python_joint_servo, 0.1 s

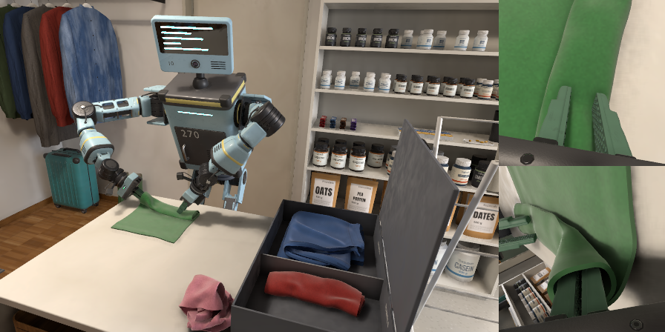R joints 111 47 -128 108 155 -25 173, 402 -104 836, -10 80 -59, 3 -59 -81, 3. L joints 127 27 -141 114 110 -11 148, 407 62 832, -1 -57 -82, -100 2 1, 23. Torso joints 438. Base. Camera 1455 673 1467, -89 -28 -35, -31 95 4
right.servo_j([1.943, 0.827, -2.226, 1.880, 2.714, -0.439, 3.024])
right.gripper.move(0.003)
left.servo_j([2.225, 0.475, -2.466, 1.986, 1.914, -0.190, 2.591])
left.gripper.move(0.023)
torso.move(0.438)
base.move(0.000, 0.000, 0.000)

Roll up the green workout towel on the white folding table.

right.servo_j([1.944, 0.827, -2.227, 1.880, 2.714, -0.439, 3.026])
right.gripper.move(0.001)
left.servo_j([2.216, 0.471, -2.469, 1.979, 1.910, -0.184, 2.590])
